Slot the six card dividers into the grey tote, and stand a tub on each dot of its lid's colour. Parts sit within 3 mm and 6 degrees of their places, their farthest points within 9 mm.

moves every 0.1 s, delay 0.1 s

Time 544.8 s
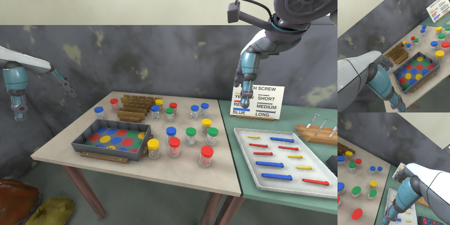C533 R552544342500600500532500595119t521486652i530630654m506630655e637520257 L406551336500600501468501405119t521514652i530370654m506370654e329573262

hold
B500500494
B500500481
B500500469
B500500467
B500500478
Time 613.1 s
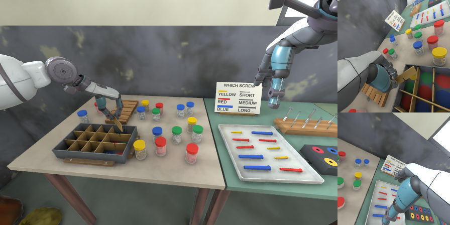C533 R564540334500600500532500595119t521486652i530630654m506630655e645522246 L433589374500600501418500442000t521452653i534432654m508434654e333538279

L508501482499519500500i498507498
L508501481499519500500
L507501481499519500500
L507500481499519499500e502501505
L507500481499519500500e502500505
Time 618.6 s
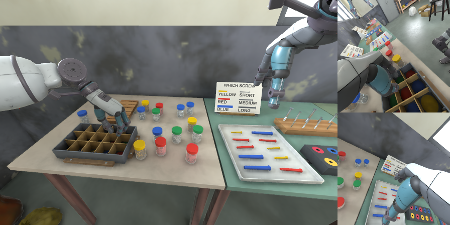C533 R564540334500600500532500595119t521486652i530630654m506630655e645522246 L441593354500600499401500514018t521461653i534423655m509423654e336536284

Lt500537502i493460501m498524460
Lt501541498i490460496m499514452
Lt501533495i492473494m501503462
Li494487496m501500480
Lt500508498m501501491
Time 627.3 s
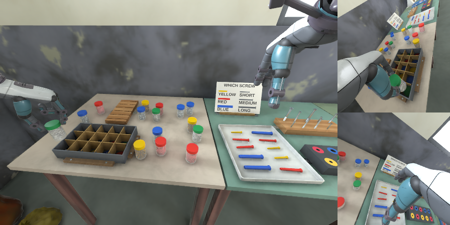C533 R564540334500600500532500595119t521486652i530630654m506630655e645522245 L391576344500600500423500436023t522472653i522414655m509445579e320553234

L499510501
L499520502
L499529502
L500533501e499500491
L500533499e499497491
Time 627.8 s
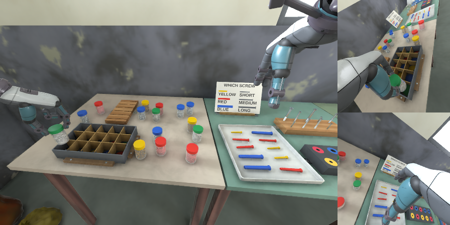C533 R564540334500600500532500595119t521486652i530630654m506630655e645522245 L391584345500600499423500436023t522472653i522414655m509445579e320553233

L500528499
L500519500
L500510500
L500505500
L500503500
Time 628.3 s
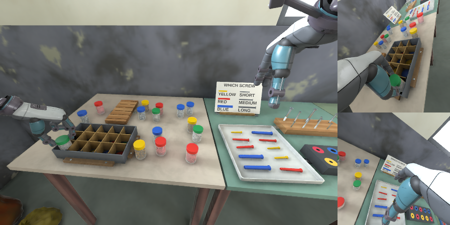C533 R564540334500600500532500595119t521486652i530630654m506630655e645522245 L391597345500600500423500436023t522472653i522414655m509445579e320553230

hold
hold
hold
L500500499500499500500t501491498i501509498
Lt500499500i500501500
L500501500500499500500t500501500i500499500
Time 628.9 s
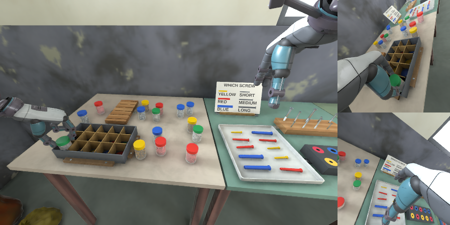C533 R564540334500600500532500595119t521486652i530630654m506630655e645522245 L391597345500600500423500436023t522473653i522414655m509445579e320553230

hold
Lt500501500i500499500
L500500500
Lt500504500i499495500m500500501
L500498500t500509500i499491500m500501507
L500488501t500509500i499491500
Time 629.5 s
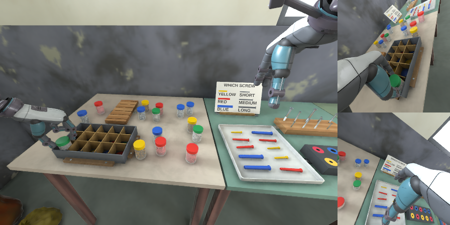C533 R564540334500600500532500595119t521486652i530630654m506630655e645522245 L391598345500600500424500435030t521477653i522409655m509445579e320553230

L500477504t500505500m500500507
L500474518t500501500m500500507
L501478534m500500507
L501488548e505485547
L501498555
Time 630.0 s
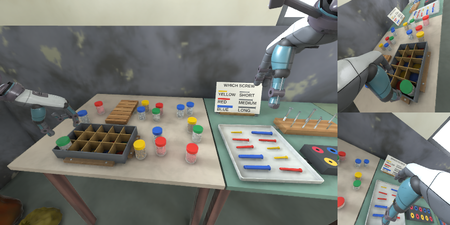C533 R564540334501600500532500595119t521486652i530630654m506630655e645522246 L391587355500600500424500435039t521483653i521402655m509446592e321552238

L501503557
L501504557
L500504557
L500504557
L501504557
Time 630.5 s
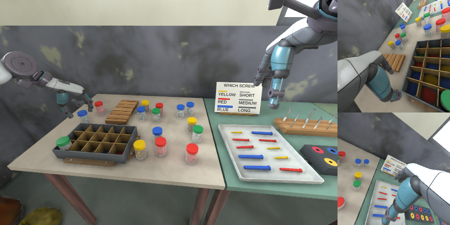C533 R564540334501600500532500595119t521486652i530630654m506630655e645522246 L391588385500600499424499435039t521483653i521402655m509446593e327545265

L501504558
L500504557e526491546
Re500501501 L500504555502501501500e527494545
L500504546e525496538
L500503535
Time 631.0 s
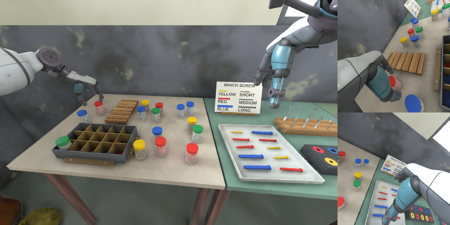C533 R564540334501600500532500595119t521486652i530630654m506630655e645522246 L392589414500600499423500436039t521483653i521402655m509446593e339539290

L499502518
hold
hold
L500500499
L500503501t500498500i500502500
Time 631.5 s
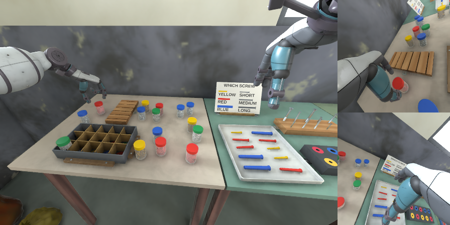C533 R564540334500600500532500595119t521486652i530630654m506630655e645522246 L392590421500600500423500436039t521483653i521402655m509446593e345538298

L501514502t500495500i501506500
L501524502t500495500
L500522501t500495500i501506500
L500513500t500496500i500506500
Lt500496500i500506500
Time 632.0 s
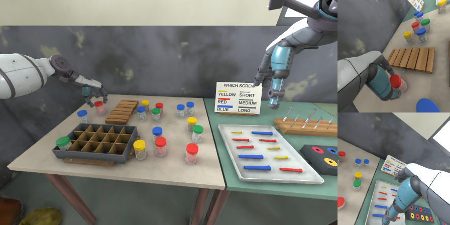C533 R564540334500600500532500595119t521486652i530630654m506630655e645522245 L392598422500600500423500436030t521478653i522409655m509446593e345540298

Lt500496500i500506500
L500500500t500496500i501506500
Lt501500500i500502500
Lt501493499i501508498m500500499
Lt501486497i502514496m500501496
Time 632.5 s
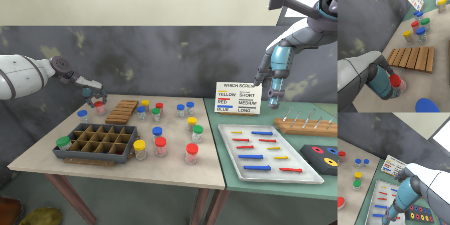C533 R564540334500600500532500595119t521486652i530630654m506630655e645522246 L392599422500600500423500436025t521475653i522414655m509446593e345540298

Lt501480496i503519495
L500498500m500500496
L500489500m500500496
L500478499m500500496
L500467491t502481496m500500496
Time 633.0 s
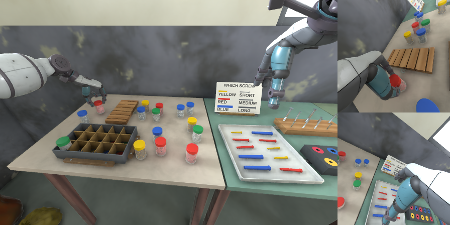C533 R564540334500600500532500595119t521486652i530630654m506630655e645522245 L392596422500600500423500436022t521474653i523415655m509446586e345539298

L500461481
L500463469m500500496
L500471460
L500481453
L500489450m500499498
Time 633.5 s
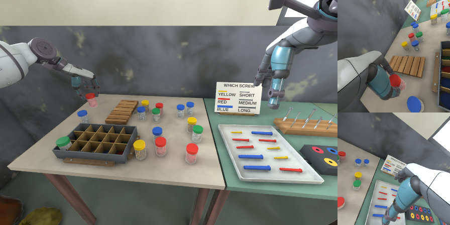C533 R564540334500600500532500595119t521486652i530630654m506630655e645522246 L392579407499600501423500436022t521473653i523415655m509446581e338537288

L501495449
L500499448
L500500447
L500500448e484514459
L501500448e487512460
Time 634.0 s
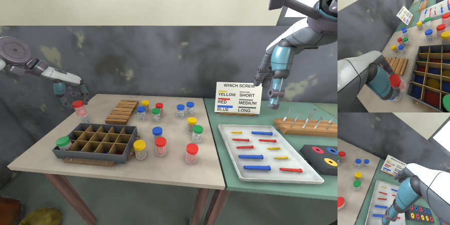C533 R564540334500600500532500595119t521486652i530630654m506630655e645522246 L392577380499600501423500436023t521473653i523415655m509445579e327544266

L501500450e489512461
L500500459e492511467
L500500470e495507476
L500500484
hold
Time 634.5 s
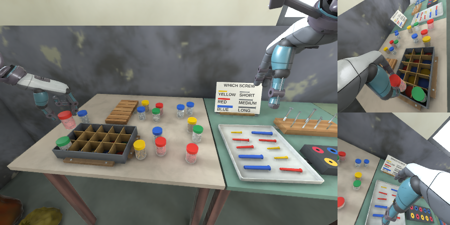C533 R564540334500600500532500595119t521486652i530630654m506630655e645522246 L393577359499600501423500436023t521473653i523415655m509445579e322550247

hold
hold
L500510501499500500500
L499521502
L499530502
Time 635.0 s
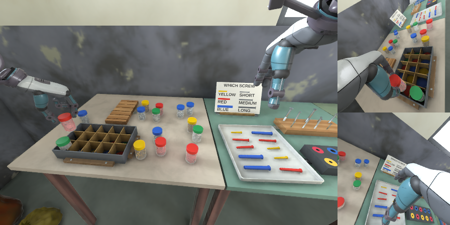C533 R564540334500600500532500595119t521486652i530630654m506630655e645522246 L393580359499600500423499436023t521473653i523415655m509445579e322550247

L500534501
L500533499
L500528499
L500519499
L500511500
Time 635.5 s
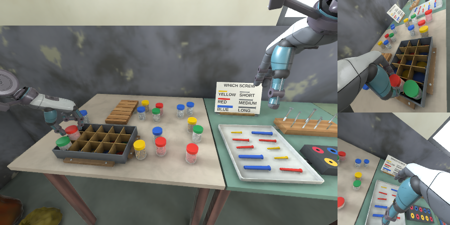C533 R564540334500600500532500595119t521486652i530630654m506630655e645522246 L393596359499600499423499436023t521473653i523415655m509445579e322552244

L499505500
L499503500
L500502500
hold
Lt503481496m500499499
hold
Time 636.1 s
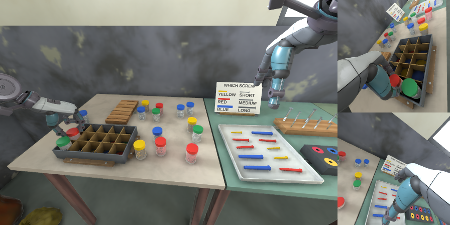C533 R564540334500600500532500595119t521486652i530630654m506630655e645522246 L392598359499600500423499436023t521473653i523415655m509445579e322552244

Lt503485497i502514497
Lt500495499i500505499m500501500
L500500500500499500500t499500500i500499500m500501501
Lt499501500
hold
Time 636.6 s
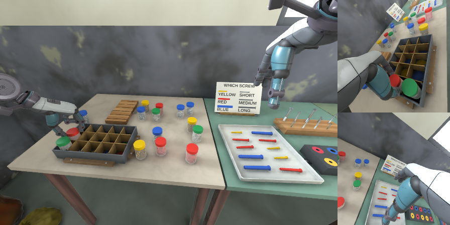C533 R564540334500600500532500595119t521486652i530630654m506630655e645522246 L392598359499600500424499436024t522474653i522414655m509445579e322552244

Lt500501500i500499500
Lt500503500i500497500
Lt500507500i499491500m500501504
L500498500t500509500i499489500m500500507
L500488501t500506500m500501509e499495500
L499478504t500501500m500500508
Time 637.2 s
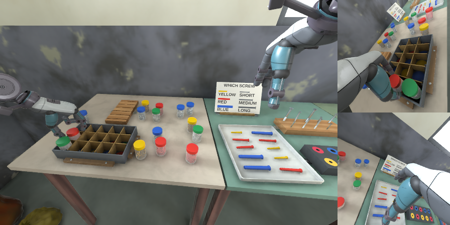C533 R564540334500600500532500595119t521486652i530630654m506630655e645522246 L392597359499600500424499435038t521483653i522403655m509446585e322552244

L495475516m500500506
L491478531
L488489545
L486500552500500500500m500500501
L485505554
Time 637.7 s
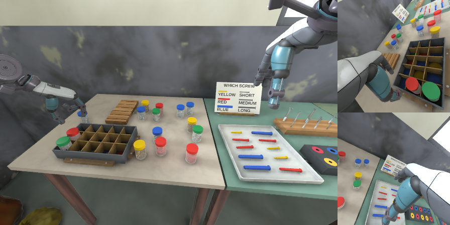C533 R564540334501600500532500595119t521486652i530630654m506630655e645522246 L388588373500600499424499435039t521483653i522401655m509446592e323548254

L485506552
L487506543
L491505532501501501500
L495502517
hold
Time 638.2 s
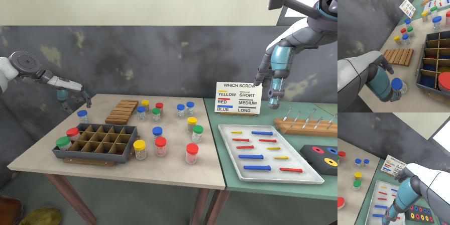C533 R564540334501600500532500595119t521486652i530630654m506630655e645522246 L382590396500600499423499436039t521483653i522401655m509446593e330543273

hold
hold
L500513501t500498500i500502500
L500525502t500495500i500505500
L500523501
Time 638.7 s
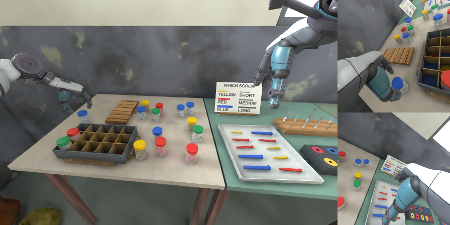C533 R564540334500600500532500595119t521486652i530630654m506630655e645522246 L382594396499600500423499436037t521482653i522402655m509446593e330542274

L500512500t500496500i500505500
Lt500496500i500506500
hold
Lt500496500i501506500
Lt500496500i501506500
